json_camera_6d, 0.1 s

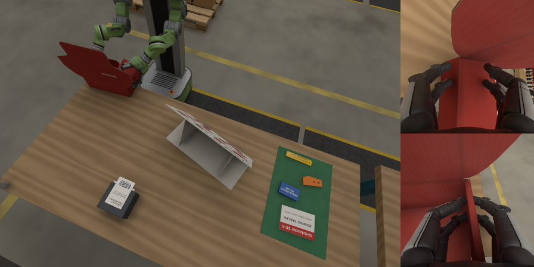R -635 -329 1108, -34 92 19, -93 -36 10, 3, tips 18 -6 145, 18 13 146, -18 14 144, -18 -5 145. L -398 -293 1038, -73 59 35, -67 -50 -55, 60, tips 18 38 147, 18 -37 147, -18 -38 147, -18 40 147. Base. Camera 1716, 4 -45 -89
{"right": {"position": [-0.635, -0.329, 1.108], "rotation": [-0.158, 0.143, -0.977, -0.927, -0.363, 0.097], "gripper": 0.003, "thumb": [0.018, -0.006, 0.145], "index": [0.018, 0.013, 0.146], "middle": [-0.018, 0.014, 0.144], "ring": [-0.018, -0.005, 0.145]}, "left": {"position": [-0.398, -0.293, 1.038], "rotation": [0.150, 0.632, -0.760, -0.667, -0.503, -0.549], "gripper": 0.060, "thumb": [0.018, 0.038, 0.147], "index": [0.018, -0.037, 0.147], "middle": [-0.018, -0.038, 0.147], "ring": [-0.018, 0.040, 0.147]}, "base": [0.000, 0.000, 0.000]}

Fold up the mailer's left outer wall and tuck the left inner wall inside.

{"right": {"position": [-0.635, -0.327, 1.110], "rotation": [-0.157, 0.147, -0.977, -0.927, -0.363, 0.094], "gripper": 0.000, "thumb": [0.018, 0.015, 0.132], "index": [0.018, -0.023, 0.123], "middle": [-0.018, -0.015, 0.128], "ring": [-0.018, 0.022, 0.129]}, "left": {"position": [-0.405, -0.286, 1.053], "rotation": [0.083, 0.588, -0.805, -0.772, -0.473, -0.425], "gripper": 0.057, "thumb": [0.018, 0.036, 0.146], "index": [0.018, -0.034, 0.146], "middle": [-0.018, -0.035, 0.146], "ring": [-0.018, 0.036, 0.146]}, "base": [0.000, 0.000, 0.000]}
